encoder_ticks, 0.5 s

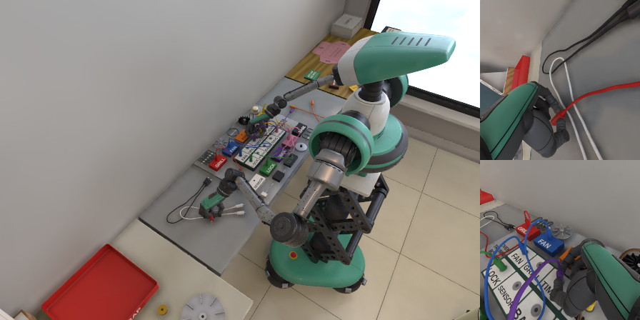R joints 60 44 -87 94 88 -22 26, 460 1 864, -27 59 -76, 91 41 -1, 2, tips 19 35 106, 19 59 109, 7 45 63, -10 43 56, -22 42 51. L joints -1 59 -20 110 9 -88 62, 372 462 826, -28 34 -90, -77 -64 1, 2, tips 18 -34 106, 18 -58 108, 7 -45 63, -10 -42 56, -22 -41 51. Torso joints 317. Base. Camera -98 951 1942, 37 -55 -75, -83 -56 0
2729,2547,1061,3123,3046,1793,2347,2,19,35,106,19,59,109,7,45,63,-10,43,56,-22,42,51,2039,2720,1822,3296,2148,1043,2757,2,18,-34,106,18,-58,108,7,-45,63,-10,-42,56,-22,-41,51,317,0,0,2048

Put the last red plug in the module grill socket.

2789,2530,1021,3212,2645,1661,2675,8,17,31,106,18,64,108,6,44,74,-10,40,66,-21,40,59,2038,2721,1824,3299,2149,1042,2757,0,18,-38,104,19,-53,105,7,-45,63,-10,-42,56,-21,-41,51,317,0,0,2048
